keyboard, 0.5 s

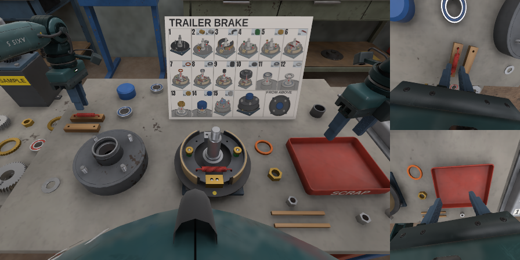R 342 324 283, 1 100 -1, 98 0 19, 65. L -356 389 456, 1 98 -19, 0 -19 -98, 18. Base. Camera 452, 0 75 66, 100 0 0

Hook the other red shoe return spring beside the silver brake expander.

L> f11 s2 z5
